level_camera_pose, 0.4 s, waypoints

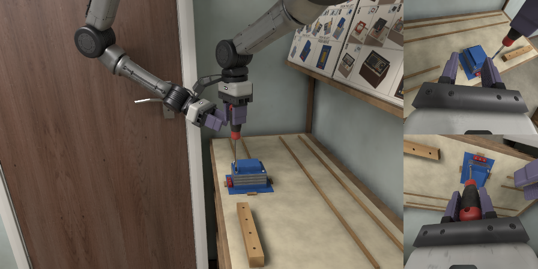R 79 255 814, 0 100 0, -42 0 91, 33. L 46 304 931, 82 36 -44, -47 0 -88, 45. Base. Camera 489, -2 34 94, 100 5 0
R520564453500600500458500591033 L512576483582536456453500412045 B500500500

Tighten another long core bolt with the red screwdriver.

R520564453500600500486500599000 L511576483582537456453500412045
